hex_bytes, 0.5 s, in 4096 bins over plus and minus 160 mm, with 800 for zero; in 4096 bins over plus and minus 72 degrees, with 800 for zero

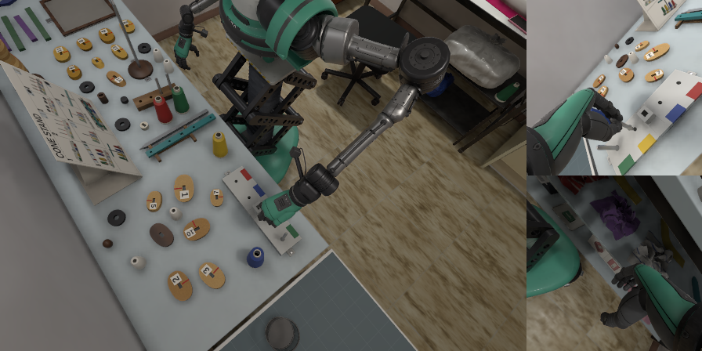R -259 1074 1068, 22 94 27, -56 35 -75, 60, tips 15 9 124, 21 84 125, 4 85 125, -12 85 122, -28 86 109. L 82 820 247, -2 100 0, 92 2 39, 0, tips 16 -38 124, 24 -51 126, 6 -54 126, -10 -42 58, -22 -41 52. Base. Camera 1698, 7 91 41, 100 -7 0

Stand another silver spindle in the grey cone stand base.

8008008008008008005FC80080080080080080080080080080080080080080080081381C87182880D800FFF800800800800800800800800800800800800800800800800800800
